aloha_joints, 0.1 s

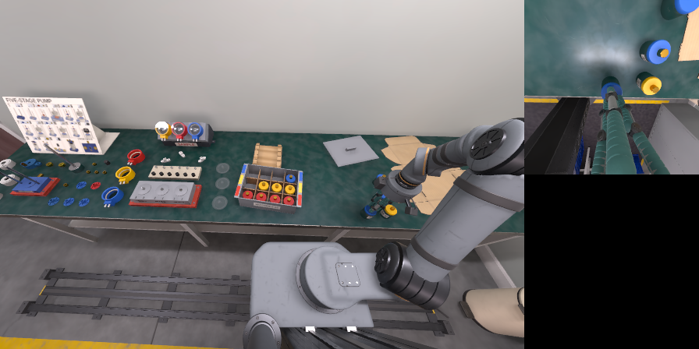R joints 90 -62 24 124 -9 37 -82, 325 -298 90, -1 1 -100, 70 -72 -1, 15. Torso joints 741. Base. Head 0 54. Camera 13 168 765, 58 0 -81, 0 -100 0
[1.566, -1.075, 0.420, 2.168, -0.165, 0.652, -1.433, 0.12, 0.741, 0.000, 0.000, 0.000, 0.000, 0.950]

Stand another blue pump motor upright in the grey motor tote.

[1.525, -1.047, 0.289, 2.128, -0.222, 0.852, -1.473, 0.00, 0.741, 0.000, 0.000, 0.000, -0.002, 0.950]
